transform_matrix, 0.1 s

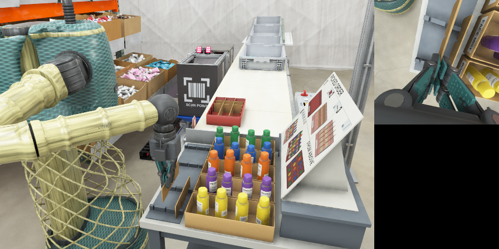R 453 -512 106, 0 1 -100, 96 -27 0, 2. Base. Camera 522 -1269 631, -1 91 -41, 100 0 -2
matrix: 0.267 0.964 0.004 0.453 0.964 -0.267 0.008 -0.512 0.009 0.002 -1.000 0.106; gripper: 0.002
base: 0.000 0.000 0.000

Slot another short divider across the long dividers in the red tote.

matrix: 0.275 0.961 -0.003 0.458 0.961 -0.275 0.002 -0.499 0.002 -0.003 -1.000 0.138; gripper: 0.000
